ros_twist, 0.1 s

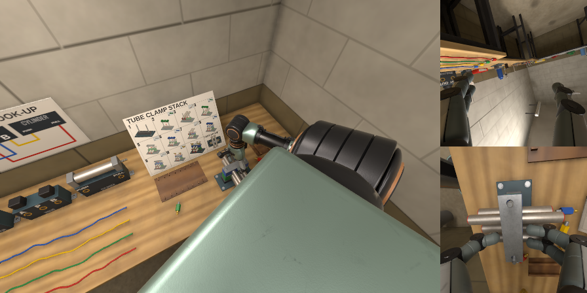R 332 -408 109, -6 1 -100, 94 -34 -6, 39, tips 0 -29 129, 12 27 130, -12 28 130. L 302 501 134, 63 72 -29, -65 69 30, 126, tips 0 75 145, 12 -74 147, -12 -74 147. Base. Head -47 54. Camera 101 -54 824, 40 -43 -81, -73 -68 0

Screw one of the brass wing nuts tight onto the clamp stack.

right_twist: {linear: {x: 0.005, y: -0.003, z: 0.022}, angular: {x: 0.00, y: 0.00, z: 0.00}}
right_gripper: {position: 0.039}
right_thumb: {thumb_x: 0.000, thumb_y: 0.000, thumb_z: 0.000}
right_index: {index_x: 0.000, index_y: 0.000, index_z: 0.000}
right_middle: {middle_x: 0.000, middle_y: 0.000, middle_z: 0.000}
left_twist: {linear: {x: 0.000, y: 0.000, z: 0.000}, angular: {x: 0.00, y: 0.00, z: 0.00}}
left_gripper: {position: 0.126}
left_thumb: {thumb_x: 0.000, thumb_y: 0.000, thumb_z: 0.000}
left_index: {index_x: 0.000, index_y: 0.000, index_z: 0.000}
left_middle: {middle_x: 0.000, middle_y: 0.000, middle_z: 0.000}
cmd_vel: {linear: {x: 0.000, y: 0.000}, angular: {z: 0.00}}
head: {pan: 0.00, tilt: 0.00}
